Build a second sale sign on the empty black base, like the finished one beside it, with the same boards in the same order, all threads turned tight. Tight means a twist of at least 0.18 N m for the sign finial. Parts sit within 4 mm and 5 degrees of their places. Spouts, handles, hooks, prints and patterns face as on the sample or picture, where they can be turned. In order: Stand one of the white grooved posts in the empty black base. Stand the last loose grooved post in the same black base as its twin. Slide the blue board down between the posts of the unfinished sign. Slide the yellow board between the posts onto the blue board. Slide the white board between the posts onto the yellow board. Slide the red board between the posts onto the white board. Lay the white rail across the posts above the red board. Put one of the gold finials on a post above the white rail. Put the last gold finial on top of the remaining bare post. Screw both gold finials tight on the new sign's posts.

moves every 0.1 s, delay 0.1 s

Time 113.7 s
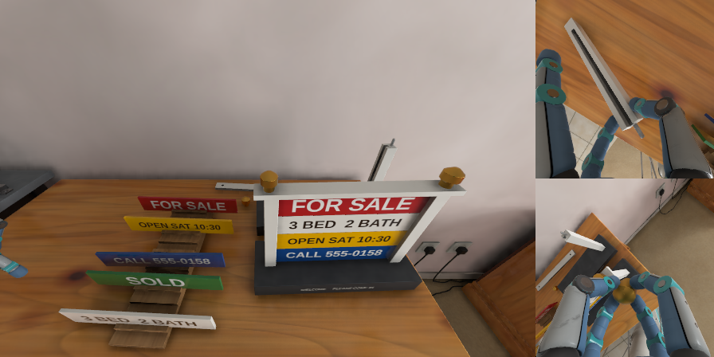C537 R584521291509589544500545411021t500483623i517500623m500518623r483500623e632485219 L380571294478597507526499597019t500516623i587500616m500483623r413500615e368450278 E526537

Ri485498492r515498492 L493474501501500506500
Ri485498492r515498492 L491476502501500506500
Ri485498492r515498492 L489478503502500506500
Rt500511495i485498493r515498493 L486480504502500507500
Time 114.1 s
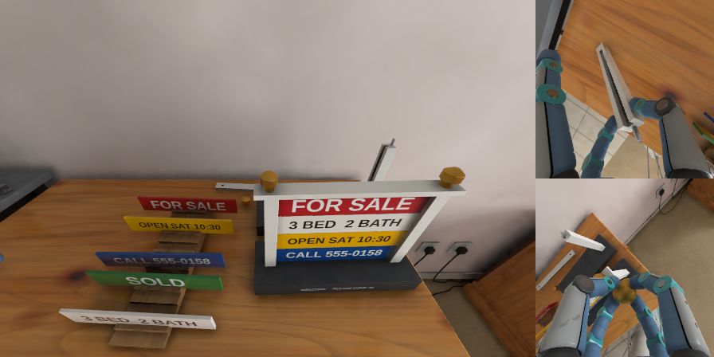C537 R584521291509589544500545411021t500483623i517500623m500518623r483500623e632485219 L377560295470595508526500596019t500516623i587500616m500484623r413500615e373440280 E526537

Ri485498493r515498493 L483482504502500507500
Ri485498493r515498493 L480485504502500507500
Ri485498492r515498493 L478487505502500507500
Ri485498492r515498493 L477488506501500506500
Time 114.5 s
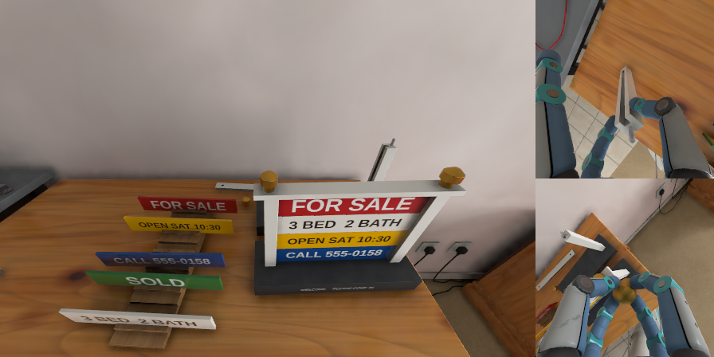C537 R584521291509589544500545411021t500483623i517500623m500518623r483500623e632485218 L371554297462592511526500596019t500516623i587500616m500484623r413500615e376435281 E526537

Ri485498492r515498493 L478489506501500505500
Ri485498493r515498493 L480489505501500504500
Ri485498493r515498493 L484490504501500503500
Ri485498493r515498493 L489492502
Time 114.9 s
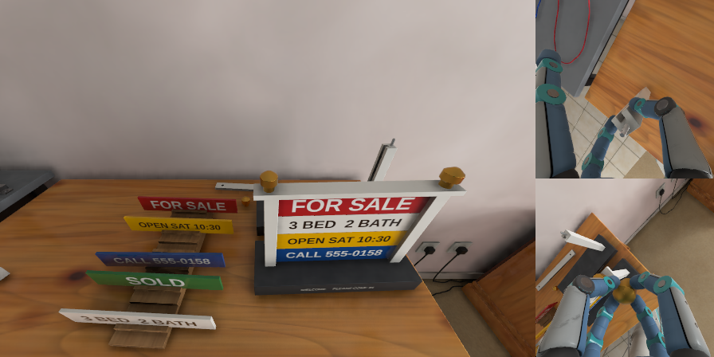C537 R584521291509589544500545411021t500483623i517500623m500518623r483500623e632485218 L360549300454588512526500596019t500516623i587500616m500484623r413500616e380430282 E526537

Ri485498492r515498492 L494494501
Ri485498492r515498492
Ri485498493r515498493
Ri485498492r515498493
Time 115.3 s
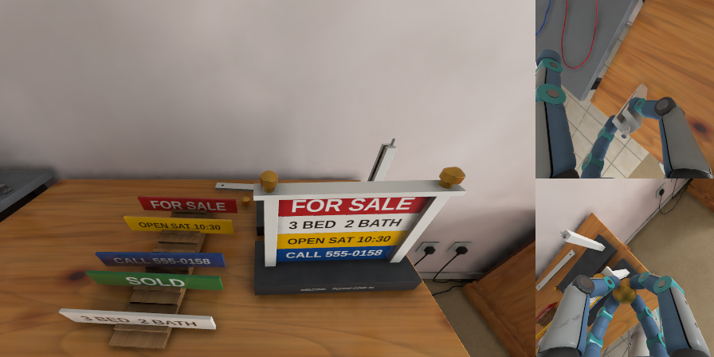C537 R584521291509589544500545411021t500483623i517500623m500518623r483500623e632485218 L358547300454588513526500596019t500516623i587500616m500484623r413500616e381429282 E526537

Ri485498492r515498493
Ri485498493r515498493 Lt500495498m500510495
Ri485498493r515498493 L501499499500499500500t500491496i497500502m500516492r503500502
Ri485498493r515498493 L504498498500497500500t500489495i495500503m500518491r505500503
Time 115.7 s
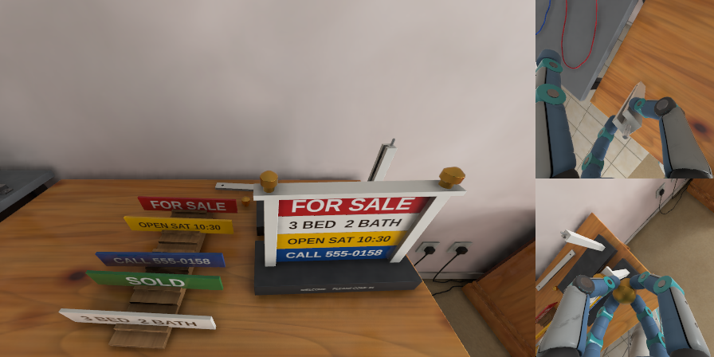C537 R584521291509589544500545411021t500483623i517500623m500518623r483500623e632485218 L358547300454588512526500596019t500516623i587500616m500484623r413500616e381429282 E526537

Ri485498492r515498493 L508497497500494500500i494500503r506500503e504499503
Ri485498492r515498493 L513495496500492501500t500488494i495500503m500516491r506500503e505498504
Ri485498492r515498493 L518494495500489501500i494500503r506500503
Ri485498493r515498493 L522493494500486501500i494500503r505500503
